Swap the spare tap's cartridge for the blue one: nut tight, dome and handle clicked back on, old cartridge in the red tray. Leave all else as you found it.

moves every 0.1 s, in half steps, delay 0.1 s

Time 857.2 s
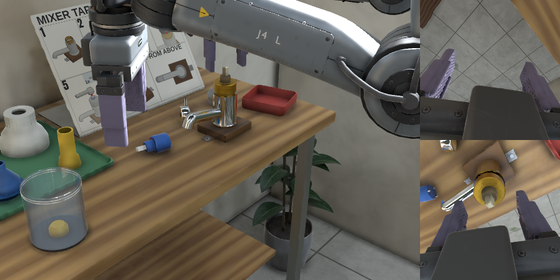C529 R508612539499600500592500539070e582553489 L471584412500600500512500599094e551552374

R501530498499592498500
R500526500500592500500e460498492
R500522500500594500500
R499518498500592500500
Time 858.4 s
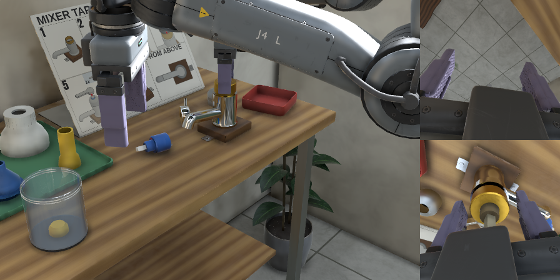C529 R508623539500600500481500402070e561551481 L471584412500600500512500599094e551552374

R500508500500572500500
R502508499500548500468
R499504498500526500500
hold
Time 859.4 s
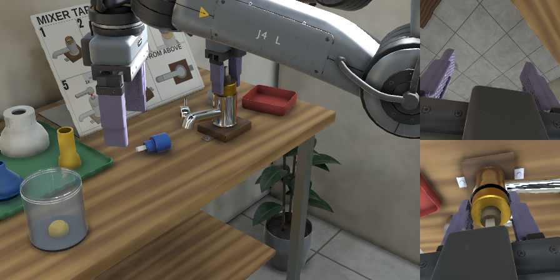C529 R508624539500600500437500422052e555549478 L471584412500600500512500599094e551552374

R498500501500446500500
R498500501500420500500
R498498501500402500500
R496498501500394500500
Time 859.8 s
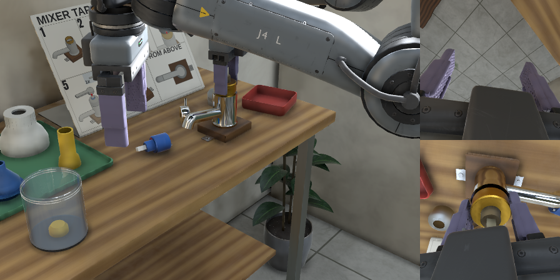C529 R509624539500600500469500405052e562551480 L471584412500600500512500599094e551552374

R496498501500394500500
R496498499500396500500
R498498499500396500500
R498498499498396501500
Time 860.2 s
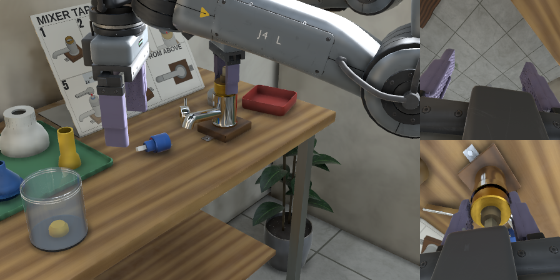C529 R509624540500600500547500412052e571552484 L471584412500600500512500599094e551552374

R497498497498396501500
R497498497500396500500
R499498496500396500500
R499498496498396501500
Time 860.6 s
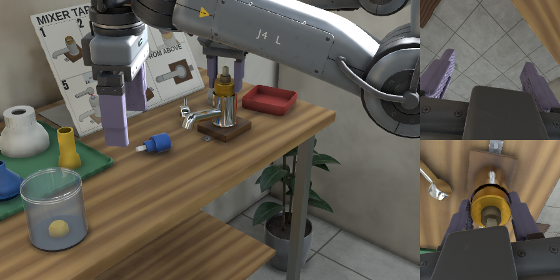C529 R508624540500600501596500474052e577553485 L471584412500600500512500599094e551552374

R499498496498396501500
R501498496500394500500
R501498496500396500500
R501498498499396498500
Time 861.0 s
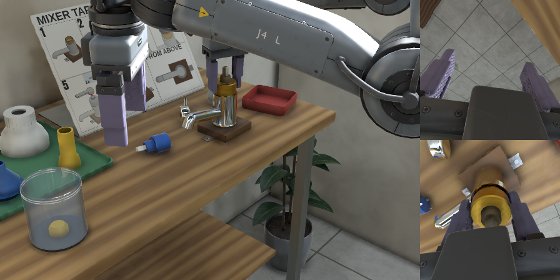C529 R508624540499600501585500552052e581553487 L471584412500600500512500599094e551552374

R503498497499396498500
R504498499499396498500
R504496499499396498500
R504496499499396498500e497498528
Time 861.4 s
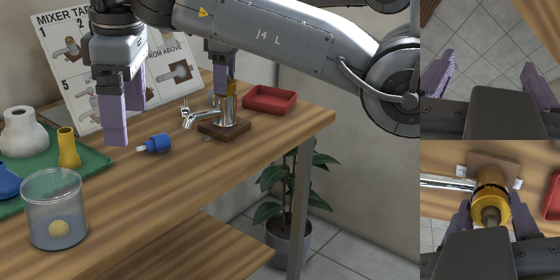C529 R508624539499600500521500598052e582553490 L471584412500600500512500599094e551552374

R502496501499396498500
R502496501500398500500
R503496503500396500500
R501496504500396500500
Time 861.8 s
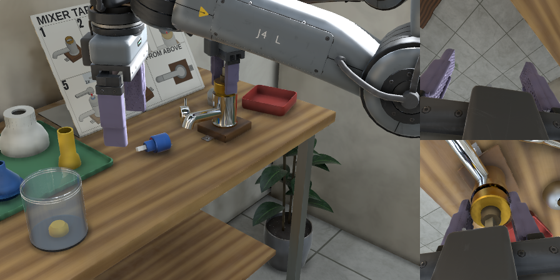C529 R508624539500600500444500583052e581552497 L471584412500600500512500599094e551551374

R499496504502396499500
R500496506502396499500
R498496507500396500500
R496496507501396502500
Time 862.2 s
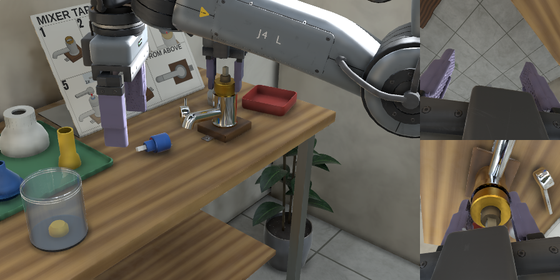C529 R508624539500600500401500516052e581551507 L471584411500600500512500599094e551551374

R495496505502398501500e505478569
R493494506502398501500
R493494506501398502500e503474562
R491494507501416502500
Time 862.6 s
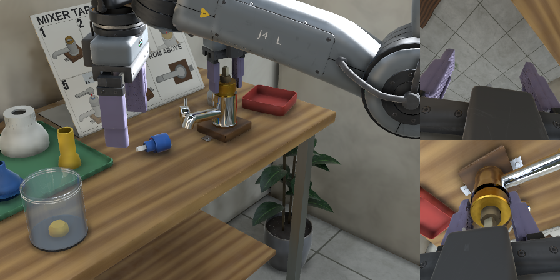C529 R509624539501600500420501440052e582546523 L471584412500600500512500599094e551552374

R491494505501438502500
R491494505501468502500
R491494505501492502500
hold
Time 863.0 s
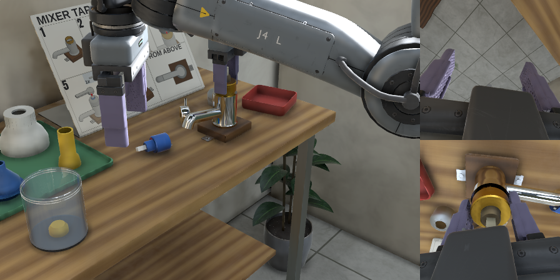C529 R509624539501600500458501409052e582542531 L471584412500600500512500599094e551552374

hold
R490494503501502502511
hold
hold
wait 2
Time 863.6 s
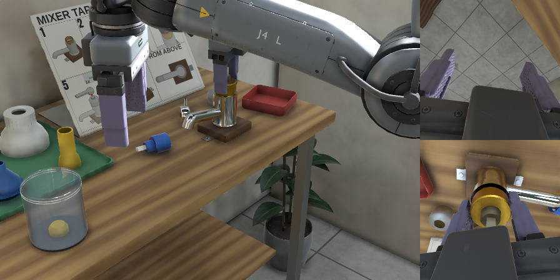C529 R509624539501600500459501409052e582542531 L471584412500600500512500599094e551552374

hold
R499502502500516500500
R499502502500538500500
R500500500500564500500e502520462
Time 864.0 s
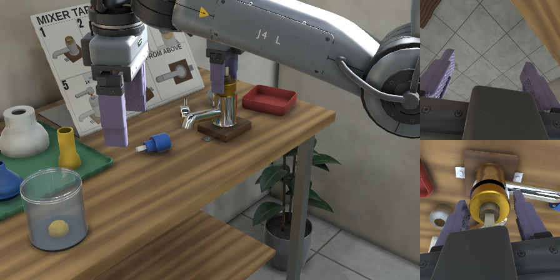C529 R508624539501600500455500411063e582542530 L471584412500600500512500599094e551552374

R502500499500588500500
R501502498500602500500e497528437
R500500500500606500500
R500500500500606500500
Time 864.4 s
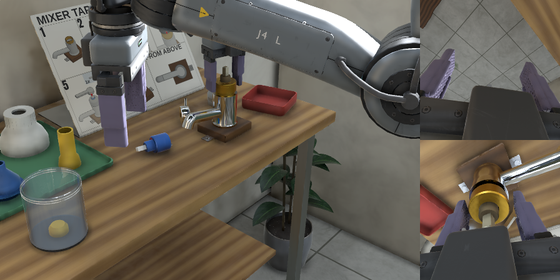C529 R508624539500600500411500454063e581547520 L471584412500600500512500599094e551552374

R501500502500604500500e495518431
R500500500500604500500
R501502498501604498500
R501500502501604498500
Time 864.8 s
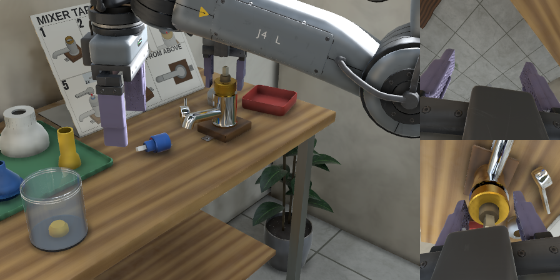C529 R508624539500600499406500533063e580551505 L471584412500600500512500599094e551552374

R501500502502604499500
R500500500502604499500
R502500499500604500500
R500500500500604500500
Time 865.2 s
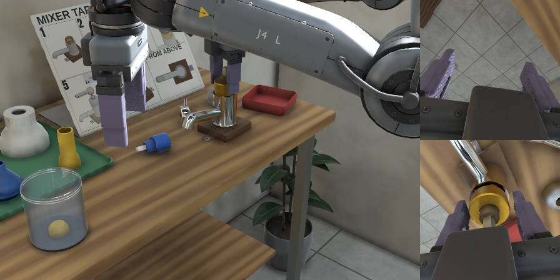C529 R508624539501600500459501591063e581553496 L471584412500600500512500599094e551552374

R500500500502604499500
R500500500502604499500
R500500500502604499500
R500500500500604500500
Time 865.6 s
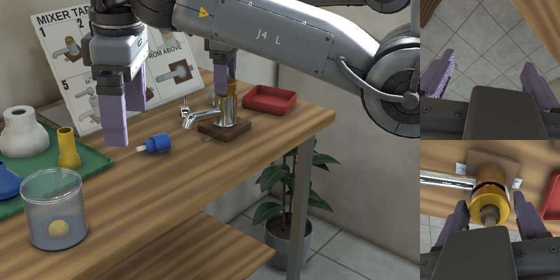C529 R508624539500600500538500593063e581553490 L471584412500600500512500599094e551552374

R500500500500604500500
R500500500502604499500
R498500501502604499500
R500500500500604500500
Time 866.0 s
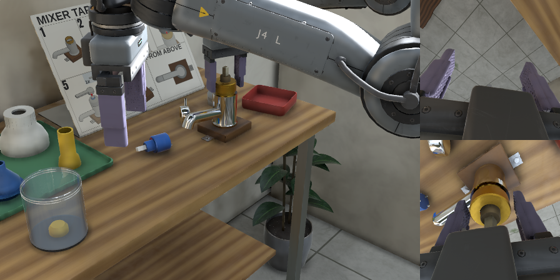C529 R508624539500600500593500536063e580553487 L471584412500600500512500599094e551552374

R500500500500604500500
R500500500502604499500
R500500500502604499500
R500500500500604500500
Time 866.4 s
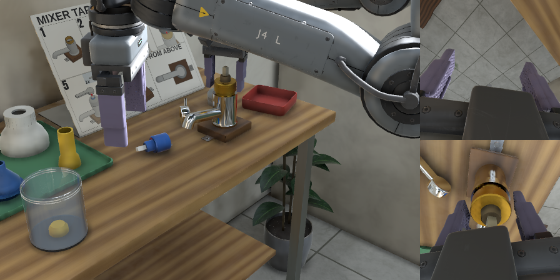C529 R508624539500600500590501457063e577553485 L471584412500600500512500599094e551552374

R500500500499604498500
R500502500499604498500
R500502500500604500500
R501500498500604500500e462494490
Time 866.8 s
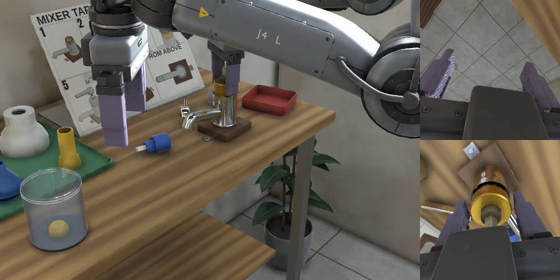C529 R508624539500600500541500409063e570552483 L471584412500600500512500599094e551552374

R501500498501604498500
R500500500501594498500
R498500499499574498500
R500500500499546498500
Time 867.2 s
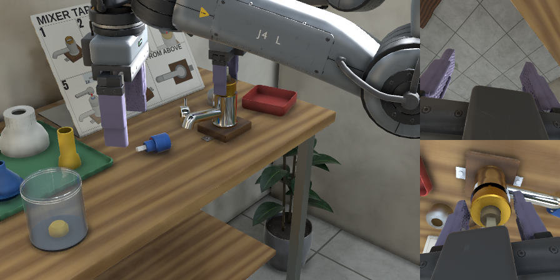C529 R508624539500600500455500411063e560550480 L471584412500600500512500599094e551552374

R502500499500520500500
hold
hold
R499500502500498500475
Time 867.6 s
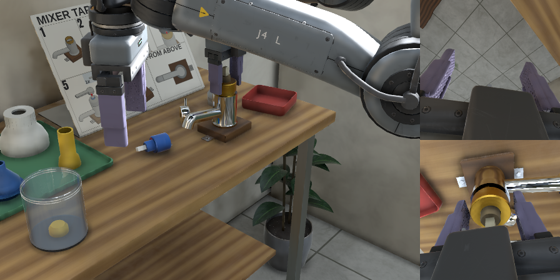C529 R508624539500600500437500423063e556549478 L471584412500600500512500599094e551552374

hold
R500500500
hold
hold
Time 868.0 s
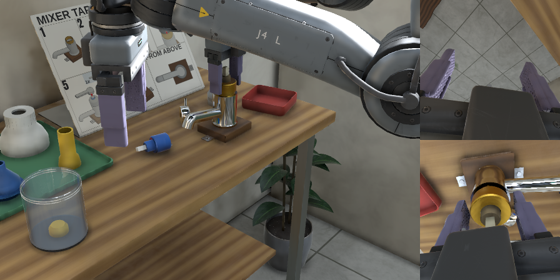C529 R508624539500600500437500422063e556549478 L471584412500600500512500599094e551552374

hold
hold
hold
R500500500500486500500
R500500500500464500500
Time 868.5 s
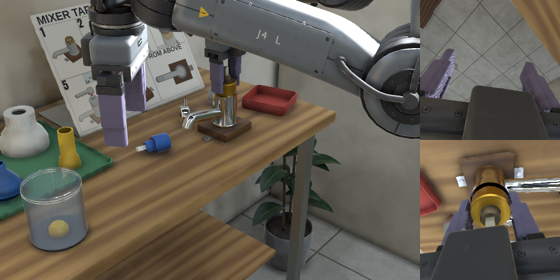C529 R508624539500600500437500422052e556549478 L471584412500600500512500599094e551552374

R500500500500436500500e540510518
R498500501500412500500
R498500501500398500500
R498500501500396500500
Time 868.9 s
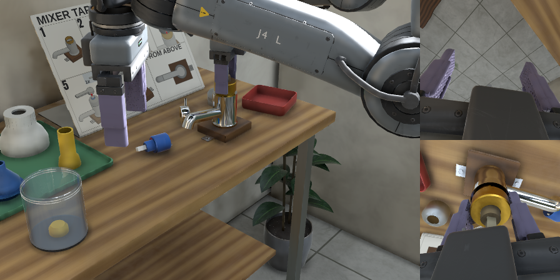C529 R508624539500600500478500402052e564551482 L471584412500600500512500599094e551551374

R498498501500394500500
R498498501500394500500
R498498501500396500500
R498498501500396500500
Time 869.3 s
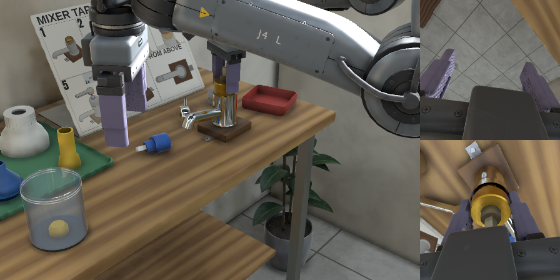C529 R508624540500600500556500417052e573552484 L471584412500600500512500599094e551552374

R498498501500396500500
R498498499500396500500
R499498498500396500500
R499498498500396500500
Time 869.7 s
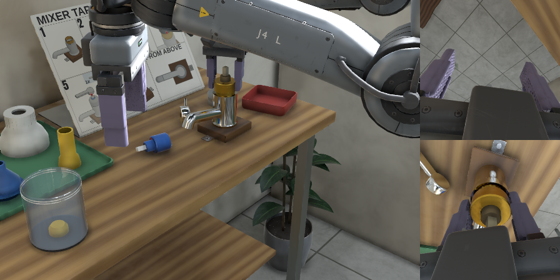C529 R508624540500600500599500484052e578553486 L471584412500600500512500599094e551552374

R500498500500396500500
R500498500498396501500
R500498500498396501500
R500498500500396500500
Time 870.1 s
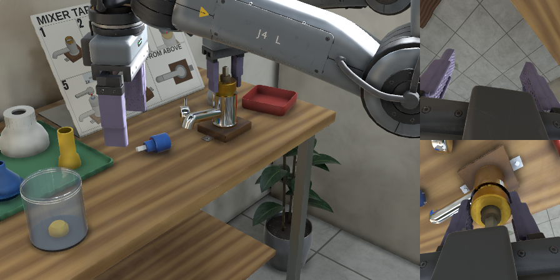C529 R508624539500600500580500560052e581553488 L471584412500600500512500599094e551552374

R500498500500396500500
R500496500500396500500
R500496500500396500500
R501496502500396500500
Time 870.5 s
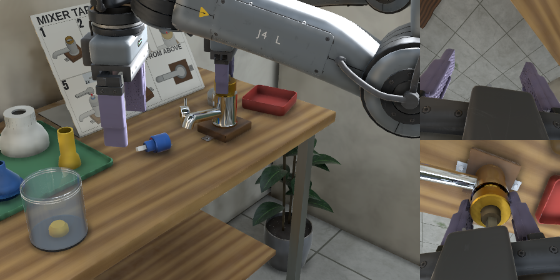C529 R508624539500600500511500599052e582553491 L471584412500600500512500599094e551552374

R501496502500396500500e493498533
R501496502500396500500
R499496502500396500500
R499496502500396500500
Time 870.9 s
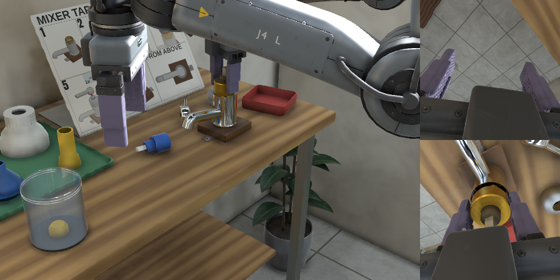C529 R508624539500600500444500583052e581552498 L471584412500600500512500599094e551552374

R499496502500396500500
R497496505500394500500
R497496505502396499500
R495494504502396501500e506480567
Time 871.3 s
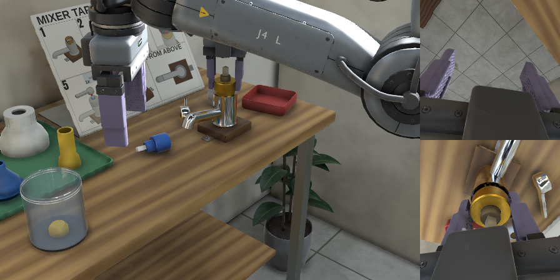C529 R509624539500600499400500506052e581550509 L471584411500600500512500599094e551552374

R495494504501396502500
R493494504501396502500e503474563
R493494504501406502500e502476553
R493494504501426502500e499478542
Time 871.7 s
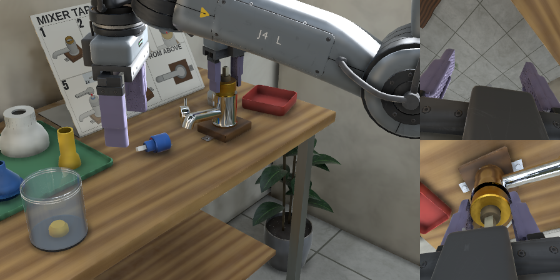C529 R509624539501600500420500440052e582545524 L471584412500600500512500599094e551552374

R493494504501452502500
R492494502501480502500
hold
hold
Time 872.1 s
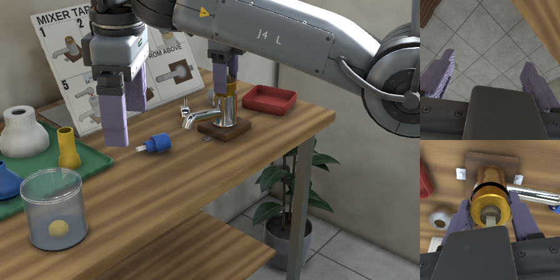C529 R509624539501600500459500409052e582542530 L471584412500600500512500599094e551551374

R492494502501502502511
hold
hold
hold
hold
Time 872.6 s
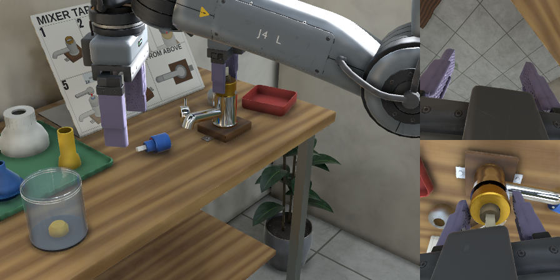C529 R508623539500600500459500409063e582542530 L471584412500600500512500599094e551551374

hold
R500502500500516500500
R498500501500538500500
R500500500500564500500
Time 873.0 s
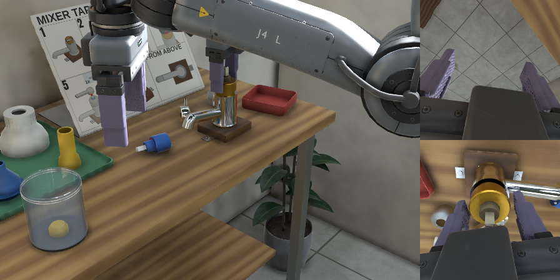C529 R508623539500600500451500413063e582542530 L471584412500600500512500599094e551551374

R500500500500588500500e498526449
R502502499500602500500
R501502498500604500500e493526431
R501500502500604500500
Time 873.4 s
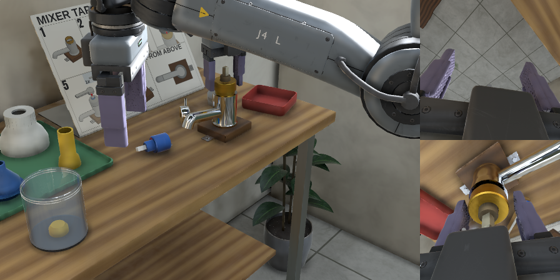C529 R508623539500600500407500464063e581547520 L471584412500600500512500599094e551552374

R500500500500606500500
R500500500499606498500
R502500499499604498500
R500500500502604499500
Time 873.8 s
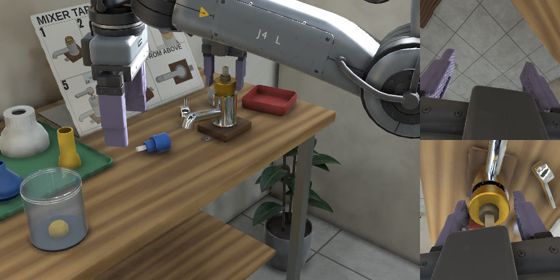C529 R508623539500600499410501543063e580551505 L471584412500600500512500599094e551552374

R501500502502604499500
R500500500502604499500
R500500500500602500500
R502500499500604500500
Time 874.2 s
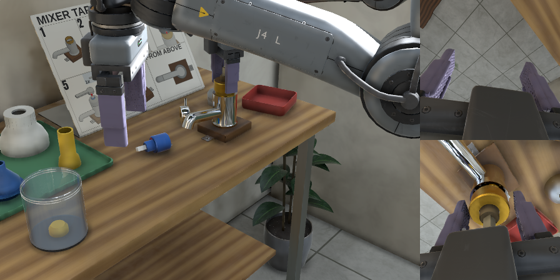C529 R508623539500600500469500595063e580553496 L471584412500600500512500599094e551552374

R502500499502604499500
R500500500502604499500
R498500501500604500500
R500500500500604500500
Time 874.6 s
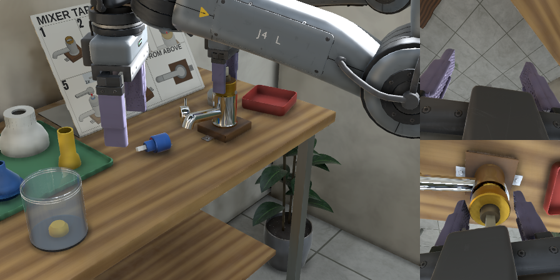C529 R508623539500600500548500588063e581553490 L471584412500600500512500599094e551552374

R500500500502604499500
R500500500502604499500
R500500500500604500500
R500500500500604500500
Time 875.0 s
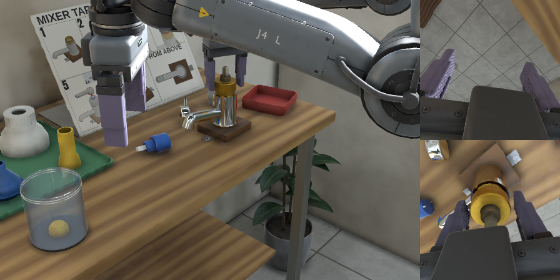C529 R508623539500600500597500526063e581553487 L471584412500600500512500599094e551552374

R500502500500604500500
R500500500502604499500
R500500500501604498500
R500500500500604500500
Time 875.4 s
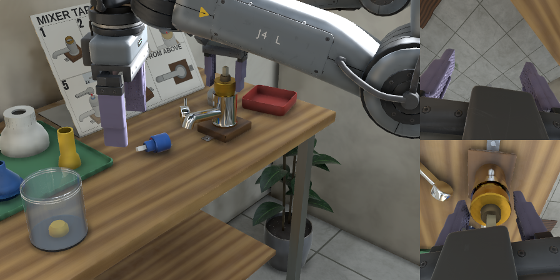C529 R508623539500600500586500448063e578553485 L471584412500600500512500599094e551552374

R500500500500604500500
R501502498499604498500
R500500500499604498500
R500500500502604499500
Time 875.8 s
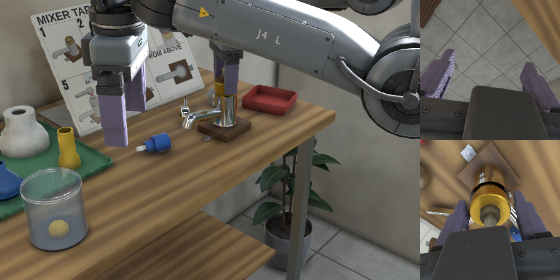C529 R508624539500600500521500402063e571552484 L471584412500600500512500599094e551552374

R500502500502604499500
R499500498499592498500e457490487
R499500498499574498500
R502500501501548498500
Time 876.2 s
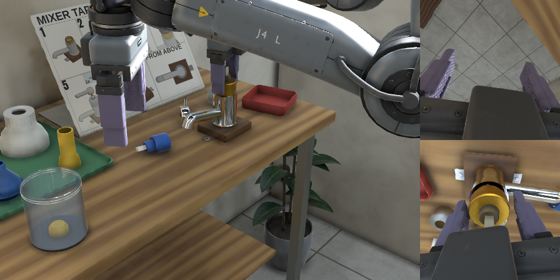C529 R508624539500600500450500414063e561550480 L471584412500600500512500599094e551551374

R499502498500520500500
R500500500
hold
R501500502499498498475
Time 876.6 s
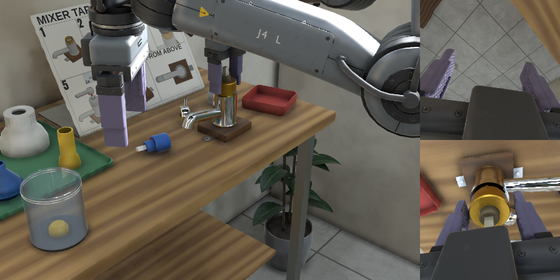C529 R508624539500600500437500422063e557549479 L471584412500600500512500599094e551551374

hold
hold
hold
hold
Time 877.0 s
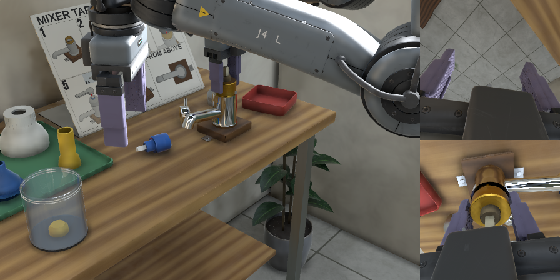C529 R508624539500600500437500422053e557549480 L471584412500600500512500599094e551551374

hold
R500500500501486502490
R500500500501462502490
R500500500500436500490
R500500500500412500500e552514521
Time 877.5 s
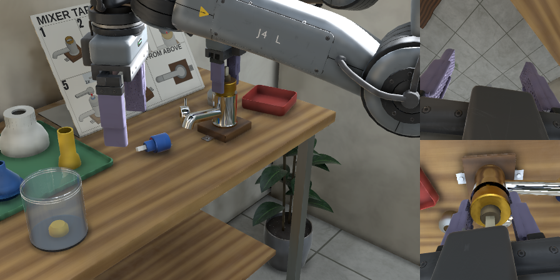C529 R508624539500600500448500414053e560550480 L471584412500600500512500599094e551551374

R500500500500396500500
R498498501500392500500
R498498501500392500500
R498498501500392500500
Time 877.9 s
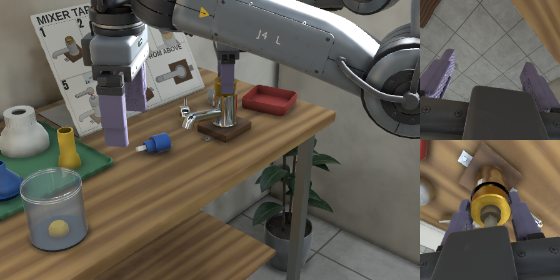C529 R508624539500600500520500402053e570552484 L471584412500600500512500599094e551552374

R498498501500392500500
R498498501500394500500
R498498501500394500500
R500498500500394500500
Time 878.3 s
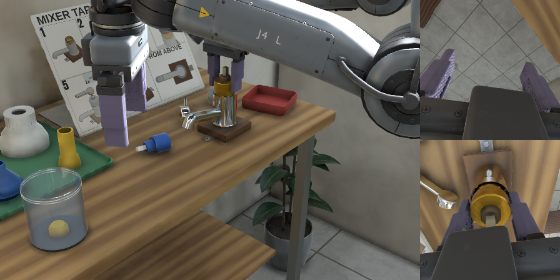C529 R508624539500600500586500449053e577553485 L471584412500600500512500599094e551552374

R500498500500394500500
R500498500500394500500
R500498500500394500500
R500498500500394500500
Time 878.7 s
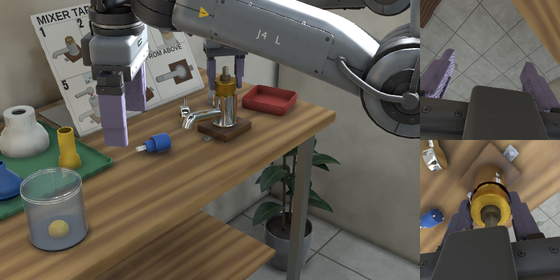C529 R508624539500600500596500528053e580553486 L471584412500600500512500599094e551552374

R500498500500394500500
R500496500500394500500
R500496500500394500500
R500496500500394500500
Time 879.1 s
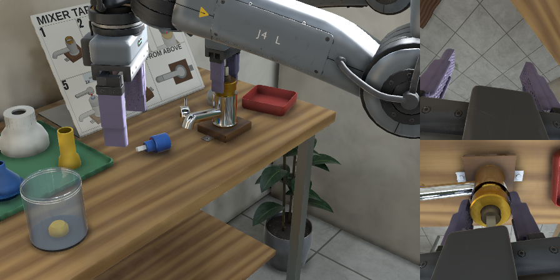C529 R508624539500600500544500590053e581553489 L471584412500600500512500599094e551552374

R501496502500394500500
R501496502500394500500
R499496502500394500500e493498535
R499496502500394500500
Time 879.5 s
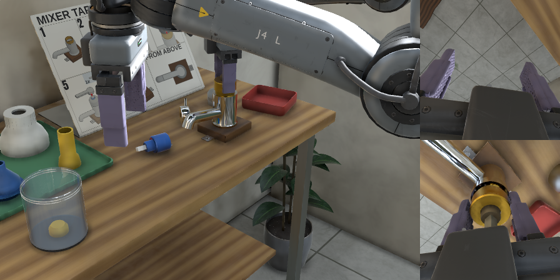C529 R508623539500600500464500593053e581553494 L471584411500600500512500599094e551552374

R499496502500394500500
R499496502500392500500
R497496503500392500500
R497494503500394500500
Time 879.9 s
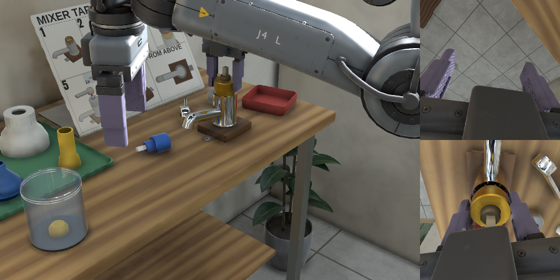C529 R508623539500600500407500537053e580552504 L471584412500600500512500599094e551552374

R495494504502394501500
R495494504502394501500e507476571
R495494504501406502500
R495496504501426502500
